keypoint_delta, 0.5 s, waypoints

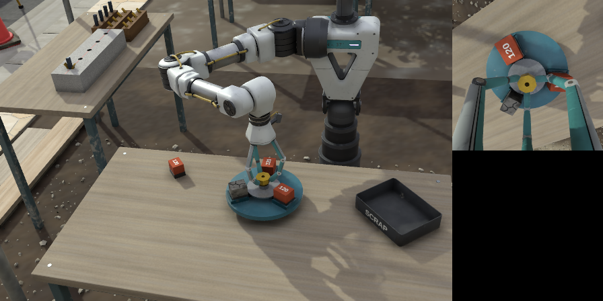R 19 1024 1254, 0 100 0, 31 0 -95, 36, tips 0 -25 198, 19 13 199, -22 11 199. Base. Camera 1125, -5 59 81, 100 9 0

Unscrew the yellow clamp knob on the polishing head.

R500498500492500515507501488t500494501i508503500m495504500 B500500500
